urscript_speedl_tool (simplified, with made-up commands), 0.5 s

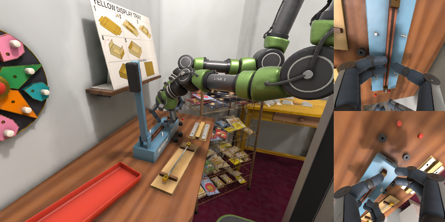R 31 289 776, 2 100 0, 93 -2 36, 21, tips 0 -20 129, 12 19 131, -12 18 130. L -17 304 655, -17 98 13, -92 -21 33, 9, tips 0 13 130, 12 -13 131, -12 -13 131. Base. Camera 382, 1 35 94, 100 -2 0

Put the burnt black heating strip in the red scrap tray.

right: speedl(in_tool([-0.014, -0.018, 0.005, -0.02, 0.00, 0.23]), a=5)
right: rq_move(211)
right: set_thumb([0.000, 0.000, 0.000])
right: set_index([0.000, 0.000, 0.000])
right: set_middle([0.000, 0.000, 0.000])
left: speedl(in_tool([0.000, 0.000, 0.001, 0.00, 0.00, 0.00]), a=5)
left: rq_move(238)
left: set_thumb([0.000, 0.000, 0.000])
left: set_index([0.000, 0.000, 0.000])
left: set_middle([0.000, 0.000, 0.000])
set_base([0.000, 0.000, 0.000])
